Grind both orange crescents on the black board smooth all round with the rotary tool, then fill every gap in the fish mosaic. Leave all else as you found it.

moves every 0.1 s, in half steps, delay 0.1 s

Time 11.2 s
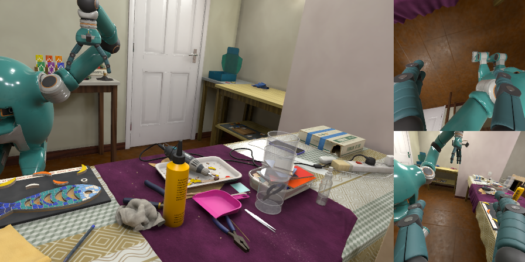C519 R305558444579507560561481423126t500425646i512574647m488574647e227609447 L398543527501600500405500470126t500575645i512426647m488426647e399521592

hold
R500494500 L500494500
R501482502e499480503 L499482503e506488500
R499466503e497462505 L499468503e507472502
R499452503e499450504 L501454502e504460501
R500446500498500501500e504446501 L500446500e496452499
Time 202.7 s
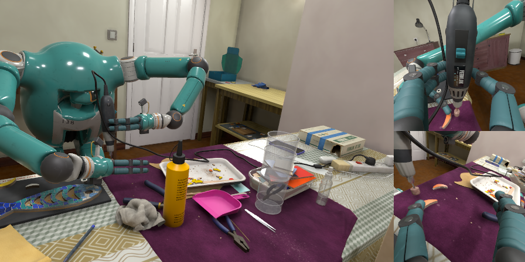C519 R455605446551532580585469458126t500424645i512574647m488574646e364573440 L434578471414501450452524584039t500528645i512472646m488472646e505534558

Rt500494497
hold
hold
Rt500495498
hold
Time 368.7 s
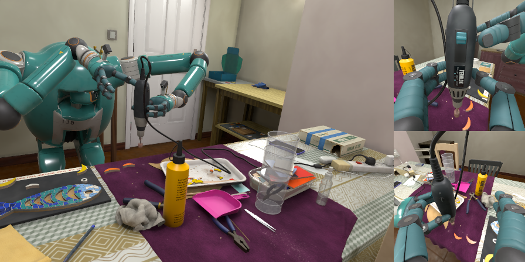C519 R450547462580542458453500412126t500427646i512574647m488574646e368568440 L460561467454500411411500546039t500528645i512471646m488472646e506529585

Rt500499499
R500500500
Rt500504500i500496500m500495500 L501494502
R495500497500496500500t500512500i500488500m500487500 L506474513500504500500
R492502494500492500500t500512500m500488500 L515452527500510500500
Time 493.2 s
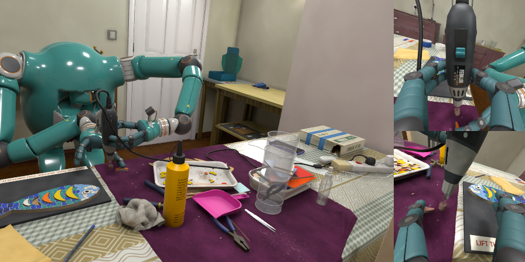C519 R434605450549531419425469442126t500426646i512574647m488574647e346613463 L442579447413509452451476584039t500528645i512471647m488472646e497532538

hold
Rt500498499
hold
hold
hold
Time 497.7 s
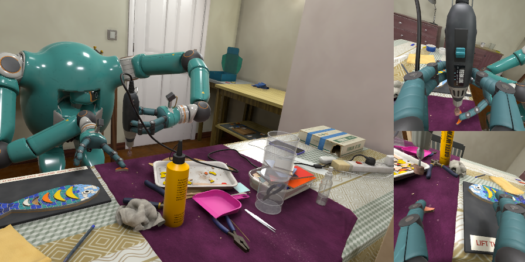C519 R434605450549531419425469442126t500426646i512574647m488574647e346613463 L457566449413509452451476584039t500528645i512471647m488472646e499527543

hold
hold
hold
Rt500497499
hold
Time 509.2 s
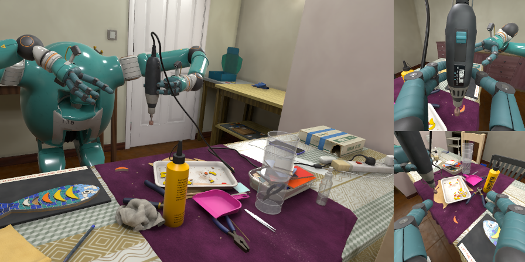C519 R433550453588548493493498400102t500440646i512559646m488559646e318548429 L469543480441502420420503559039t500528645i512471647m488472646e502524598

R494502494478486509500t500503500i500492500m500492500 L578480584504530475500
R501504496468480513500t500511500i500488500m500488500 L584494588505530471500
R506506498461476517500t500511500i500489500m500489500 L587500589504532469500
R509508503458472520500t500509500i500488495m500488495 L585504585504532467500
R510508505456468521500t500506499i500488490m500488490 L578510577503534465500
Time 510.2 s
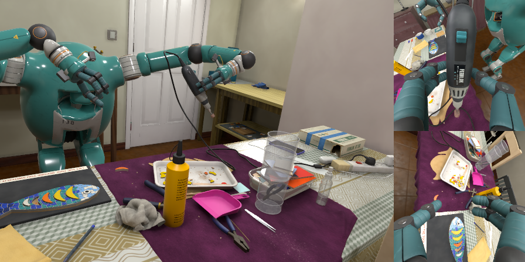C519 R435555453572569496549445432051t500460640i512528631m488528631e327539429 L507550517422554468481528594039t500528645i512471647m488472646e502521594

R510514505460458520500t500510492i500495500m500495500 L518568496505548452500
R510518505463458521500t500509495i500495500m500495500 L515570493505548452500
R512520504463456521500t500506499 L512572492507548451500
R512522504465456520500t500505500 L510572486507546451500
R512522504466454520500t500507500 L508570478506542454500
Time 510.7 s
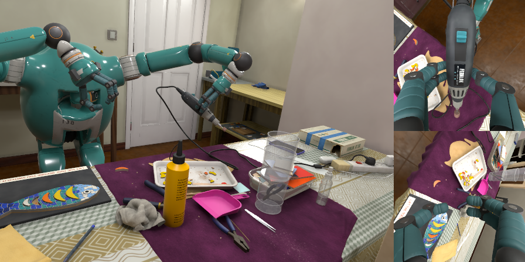C519 R438560454560580497578441479029t500473630i512519631m488519631e337536429 L512570516448586501534519592039t500528645i512471647m488472646e504519581

R510524505468452519500 L503568470505540458500
R509528503470452518500t500503500 L498564456506538460500e496490451
R511530503473450520500t500501499i500498499m500498499 L490560438505534465500
R511534503475450519500t500502500i500499500m500499500 L481550418503526472500
R512536504475448519500t500501499i500499499m500498499 L478544408503520478500
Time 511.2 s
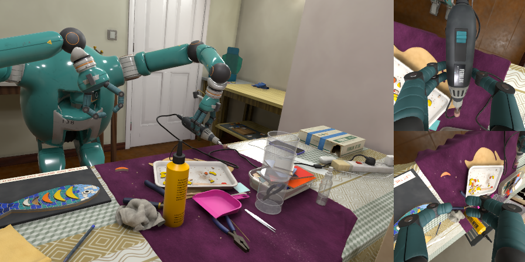C519 R441567455546589498585457532022t500479629i512518630m488518631e346535430 L512588505486598517567496574039t500528645i512471647m488472646e503517569

R512536504475446519500t500501500i500501500m500501500 L475530407501514483500
R510536505478446518500t500501500m500501500e535500509 L476518415501510489500
R510540505481448519500e530502509 L479508423500506494500
R512542504481446519500 L480504427
R512546504483444518500 L481500430499502498500
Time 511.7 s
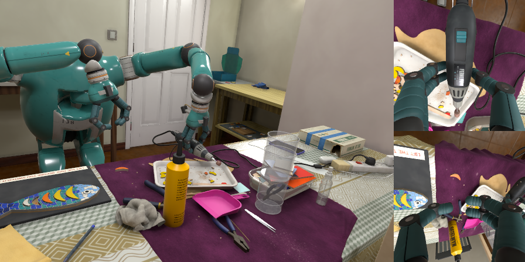C519 R443578456530595499562481576020t500481629i512518630m488518630e356536433 L507595482500598519573487567039t500528645i512471647m488472646e498520545

R512548504487444517500 L480496435
R509546503487444519500 L480494435
R512548504489444518500 L483494442
R512550504491444518500 L487496456
R512550504493442517500 L491496473
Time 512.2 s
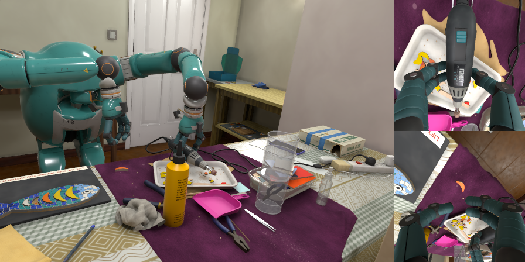C519 R446591458514599501517497599020t500481629i512518630m488518630e366540436 L502595465501598519574487566039t500528645i512471647m488472646e489525528

R512550504493442517500 L496496489
R510546505494448515500
R508536504497460511500e528506516
R504526501498474507500
R502524499
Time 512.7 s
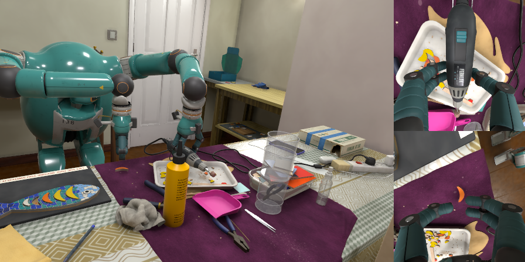C519 R449603458500600500472500596020t500481629i512518630m488518630e375545441 L501595462501598519574487566039t500528645i512471647m488472646e486526524

R501526502
R500528500500500500500
R500520500
hold
hold
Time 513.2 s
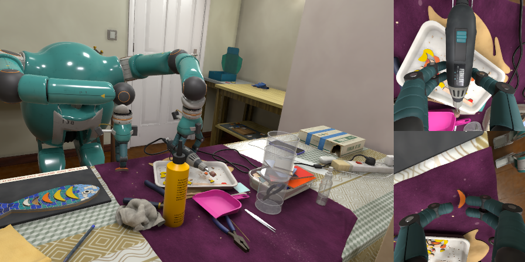C519 R449609459500600500469500595020t500481629i512518630m488518630e376548442 L501595462501598519574487566039t500528645i512471647m488472646e487526524

hold
hold
hold
R498498501
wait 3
R499508503500502500500 L502510506503504501500
R497514505 L504522511505506503500
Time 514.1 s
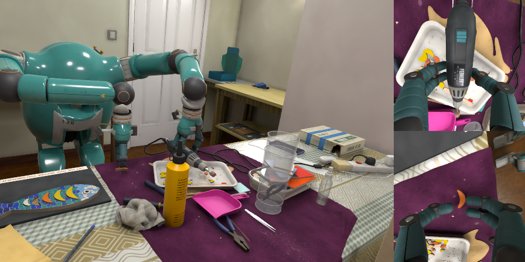C519 R449609459500600500469500595020t500481629i512518630m488518630e376548442 L501595462501598519574487566039t500528645i512471647m488472646e487526524

R496518506500502500500 L504526511504506505500
R496518506500502500500 L503520508503506503500
R497518503 L501518504
R498516501 L499514503
L500506500
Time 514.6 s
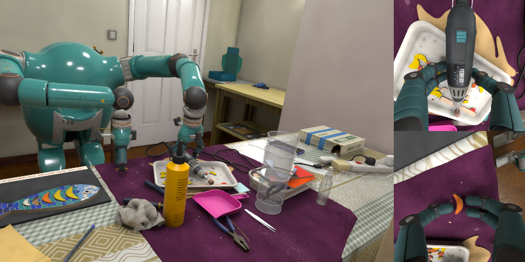C519 R448613460500600500471500596020t500481629i512518630m488518630e376551442 L502602465500598522577486562039t500528645i512471647m488472646e487530524

R500502500 L500500500
hold
Rt500504500i500496500m500496500
Rt500505500i500495500m500495500
Rm500495500
Rt500503500i500495500m500495500
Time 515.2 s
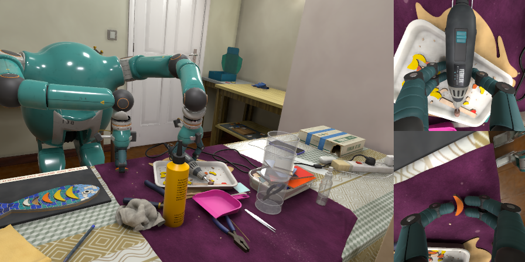C519 R448614460500600500471500596015t500484629i512516630m488516631e376551442 L502603465500598522577486562039t500528645i512471647m488472646e487531524

Rt500503500i500495500m500495500
Rt500503500i500495500m500495500
Rt500504500i500495500m500495500
Rt500499500i500495500m500499500
Rt500500499i500499499m500499499
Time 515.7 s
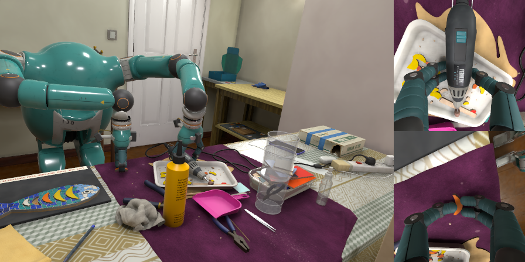C519 R448614460500600500471500596005t500488630i512509631m488510631e376551442 L502603465500598522577486562039t500528645i512471647m488472646e487531524

Rt500503498i500498498m500497498
Rt500503498i500500498m500499498
Rt500503499i500499499m500498499
hold
Ri500498499
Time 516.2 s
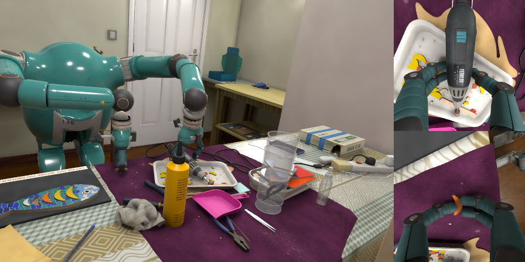C519 R448614460500600500471500596005t500487629i512509630m488510631e376551442 L502603465500598522577486562039t500528645i512471647m488472646e487531524

hold
Rm500497499 L500500500t500475491i500521494m500520495
R500494500 Lt500491498i500507499m500507499
R500488500500502500500 Lt500501500i500499500m500499500
R497482497500508500500 L501500502500500500500t500502500i500498500m500498500
R493478492500520500500 Lt500503500i500497500m500497500
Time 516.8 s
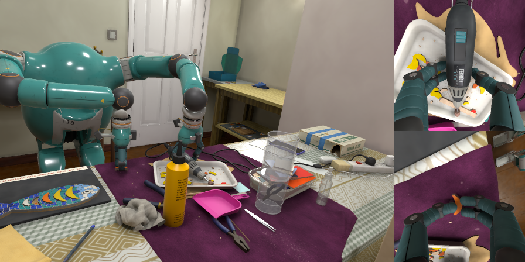C519 R448612460500600500472500596005t500488630i512509630m488509631e376551442 L502603465500598522577486562042t500529645i512469648m488470647e487531524

R486480477500548500500 Lt500504500i500497500m500497500
R478484465500574500500i500497499e476488485 L498500501t500512500i500489499m500489500
R473488456502588499500e471490482 Lt500513500i500489499m500489500
R473488456502592499500t500503498m500496498e469492483
R471490457502594499500e465496482
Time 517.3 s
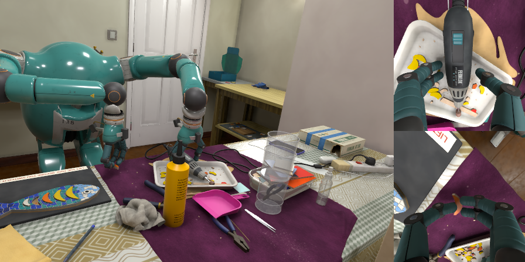C519 R443608452500600500530500596005t500487630i512509631m488509631e371548438 L502603465500598522577486563065t500541645i512459647m488460647e488530524

R471490457500592500500e470496485 Li500499500m500498500
R471490457500592500500e468494485
R473492456501594497500e468494485 L500498500
R473494456501594497500 L501490497
R473492456500592500500 L500478494
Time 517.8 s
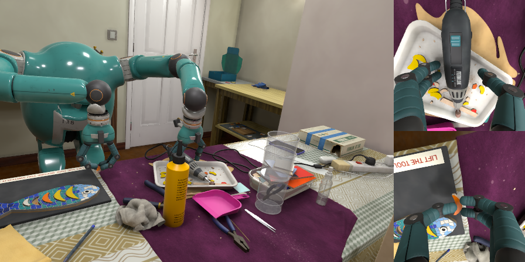C519 R435606440500600500592500539005t500487630i512509631m488509631e362546434 L502602465500598522577486563070t500544645i512457647m488457647e488530524

R470494455500594500500 L499462490
R473496456500592500500 L501454489
R472496454502594499500e474494492 L506452492
R473498456501592497500e474492492 L514460497499504498500
R471498457499592498500e472494492 L531470504496508495500
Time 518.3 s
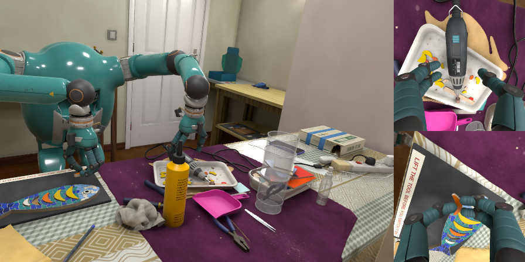C519 R427604428500600500589501455005t500487630i512509631m488509631e354546431 L503592463500598522577486562070t500544645i512457647m488457647e485527523

R471500457500594500500e473498494 L546482512496510493500
R473502456500594500500e477500495 L554490518497512492500
R473504456499594498500e479500494 L559494520497512492500
R471504457499592498500e477500495 L562494522495512491500
R470502455501592497500e475500496 L562494522495514491500
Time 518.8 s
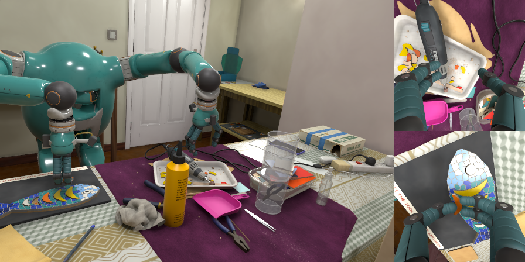C519 R420605416500600500524500403005t500487630i512509631m488509631e347545430 L516588466508598518582483555070t500544645i512457647m488457647e488525526

R471504457502594499500e484502497 L562494522497514491500
R473504456500594500500e487502498 L561494520497512491500
R473506456499594498500e482502497 L561494520497514491500
R473508458499588498500e484502497 L559496520497514491500
R476506466500572500500e491502499 L548496518496510493500
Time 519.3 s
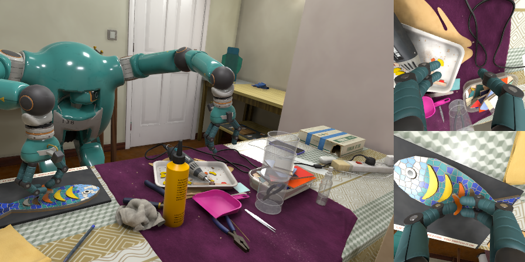C519 R412606405500600500441500419005t500487630i512509631m488509631e342546429 L533586471518597513587478544070t500544645i512457647m488457647e492524532

R485502475500552500500e492500501 L534496512496506495500
R492500488500530500500 L518498504
R497502497500510500500
L500498500500502500500
hold
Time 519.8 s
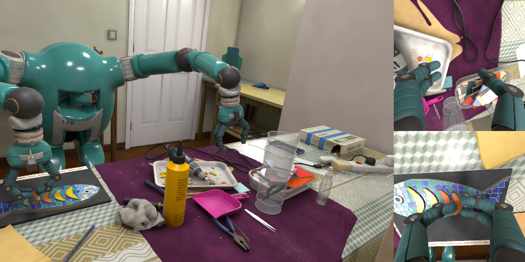C519 R409606400500600500418500443005t500487630i512509631m488509631e341546429 L539586473522597510588476541070t500544645i512457647m488457647e494525535

hold
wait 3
R500502500
hold
hold
hold
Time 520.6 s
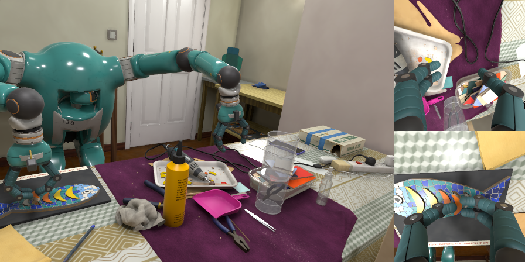C519 R409607400500600500418500442005t500487630i512509631m488509631e341546429 L539586473522597510588476541070t500544645i512457647m488457647e494525535

L500510500
L499524503
L497538505
Rt500503499i500497498 L497546505e507510502
L497550505
L497548503500500500500
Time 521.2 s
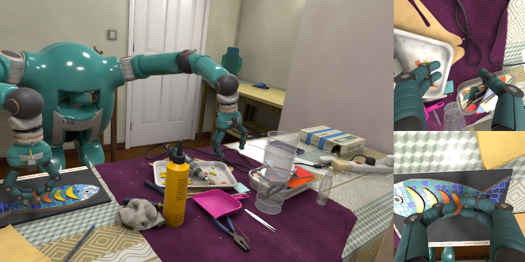C519 R409607400500600500418500442005t500487630i512509631m488509631e341546429 L539593474522597510588476541070t500544645i512457647m488457647e495527536

L499540503
L498528501
L499520503
L497516505
L496510512
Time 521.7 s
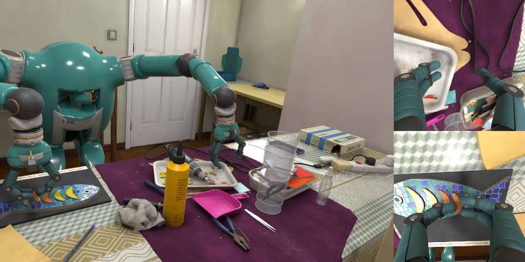C519 R409607400500600500418500442005t500487630i512509631m488509631e341546429 L538603475521597510588476541070t500544645i512457647m488457647e496530536

L491504516
L489500518
L490500520
L490500520
L489500518
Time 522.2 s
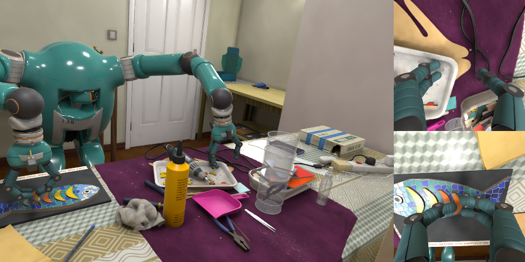C519 R409607400500600500418500442005t500487630i512509631m488509631e341546429 L536604479521597510588476541070t500544645i512457647m488457647e498528541

L489500518
L489500518
L490500520
L490500520
L490500520502500499500
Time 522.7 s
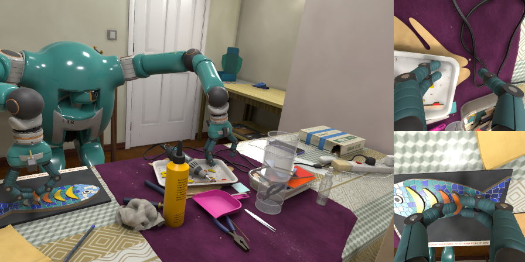C519 R409607400500600500418500442005t500487630i512509631m488509631e341546429 L533604484521597510588476541070t500544645i512457647m488457647e500525547

L489498518
L496494508
L503486497
L503470495
L499454498
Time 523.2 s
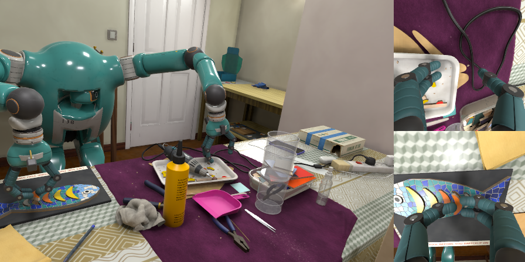C519 R409607400500600500418500442005t500487630i512509631m488509631e341546429 L532603487522597511588476541070t500544645i512457647m488457647e501524550

L496446501e492472509
L491442503e492468513
L481438506
L473434509
R501508502500496500500 L468434513
